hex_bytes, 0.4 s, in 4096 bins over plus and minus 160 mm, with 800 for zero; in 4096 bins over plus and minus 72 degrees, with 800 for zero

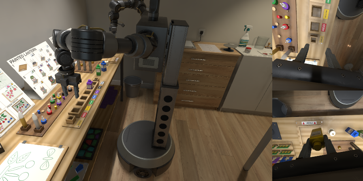R -185 442 1582, 0 100 0, 9 0 -100, 35. L -310 494 706, 0 100 0, 98 0 -20, 50. Base. Camera 668, 3 54 84, 100 -5 0

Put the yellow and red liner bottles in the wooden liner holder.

800800800800800800C758047FB8018008008008A785A7F9703
